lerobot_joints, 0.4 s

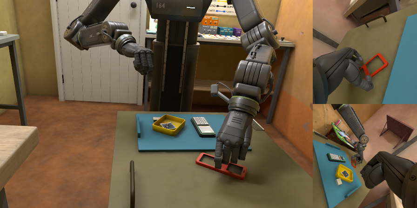R joints 16 37 -40 120 35 -37 -3, 474 -43 130, 40 31 -86, 51 70 49, 0, tips 18 37 68, 15 40 104, 5 37 63, -9 34 56, -19 33 50. L joints 47 17 -42 52 42 -48 -3, 671 161 14, 0 0 -100, -93 36 0, 30, tips 13 -10 91, 13 -69 91, 5 -37 62, -8 -34 56, -18 -33 50. Torso joints 693. Base. Camera 1145 59 331, -92 -10 -38, -13 99 6
{"right_j1.pos": 15.7, "right_j2.pos": 37.4, "right_j3.pos": -39.7, "right_j4.pos": 119.9, "right_j5.pos": 35.3, "right_j6.pos": -36.8, "right_j7.pos": -2.8, "right_grip.pos": 0, "right_thumb_x.pos": 17.8, "right_thumb_y.pos": 37.3, "right_thumb_z.pos": 67.6, "right_index_x.pos": 14.6, "right_index_y.pos": 39.7, "right_index_z.pos": 104.1, "right_middle_x.pos": 5.3, "right_middle_y.pos": 36.5, "right_middle_z.pos": 62.8, "right_ring_x.pos": -8.6, "right_ring_y.pos": 34.1, "right_ring_z.pos": 55.7, "right_little_x.pos": -18.9, "right_little_y.pos": 32.6, "right_little_z.pos": 50.0, "left_j1.pos": 46.9, "left_j2.pos": 17.2, "left_j3.pos": -42.2, "left_j4.pos": 51.5, "left_j5.pos": 41.7, "left_j6.pos": -47.7, "left_j7.pos": -3.1, "left_grip.pos": 37, "left_thumb_x.pos": 12.7, "left_thumb_y.pos": -9.9, "left_thumb_z.pos": 90.7, "left_index_x.pos": 12.9, "left_index_y.pos": -68.7, "left_index_z.pos": 91.0, "left_middle_x.pos": 5.4, "left_middle_y.pos": -36.7, "left_middle_z.pos": 62.2, "left_ring_x.pos": -7.9, "left_ring_y.pos": -33.7, "left_ring_z.pos": 55.7, "left_little_x.pos": -17.8, "left_little_y.pos": -32.6, "left_little_z.pos": 50.1, "t1.pos": 693.2, "forward.pos": 0.0, "left.pos": 0.0, "turn_left.pos": 0.0}

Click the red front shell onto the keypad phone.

{"right_j1.pos": 15.7, "right_j2.pos": 37.4, "right_j3.pos": -39.7, "right_j4.pos": 119.9, "right_j5.pos": 35.3, "right_j6.pos": -36.8, "right_j7.pos": -2.8, "right_grip.pos": 0, "right_thumb_x.pos": 18.3, "right_thumb_y.pos": 37.4, "right_thumb_z.pos": 67.7, "right_index_x.pos": 14.2, "right_index_y.pos": 39.7, "right_index_z.pos": 104.1, "right_middle_x.pos": 5.1, "right_middle_y.pos": 36.1, "right_middle_z.pos": 63.3, "right_ring_x.pos": -8.6, "right_ring_y.pos": 34.1, "right_ring_z.pos": 55.6, "right_little_x.pos": -18.9, "right_little_y.pos": 32.6, "right_little_z.pos": 49.9, "left_j1.pos": 46.8, "left_j2.pos": 16.1, "left_j3.pos": -42.2, "left_j4.pos": 48.4, "left_j5.pos": 42.1, "left_j6.pos": -45.4, "left_j7.pos": -4.7, "left_grip.pos": 37, "left_thumb_x.pos": 12.3, "left_thumb_y.pos": -10.1, "left_thumb_z.pos": 90.5, "left_index_x.pos": 13.0, "left_index_y.pos": -69.0, "left_index_z.pos": 90.8, "left_middle_x.pos": 5.4, "left_middle_y.pos": -36.1, "left_middle_z.pos": 62.1, "left_ring_x.pos": -8.0, "left_ring_y.pos": -33.5, "left_ring_z.pos": 54.8, "left_little_x.pos": -17.3, "left_little_y.pos": -32.4, "left_little_z.pos": 49.7, "t1.pos": 693.2, "forward.pos": -0.1, "left.pos": 0.1, "turn_left.pos": 0.0}
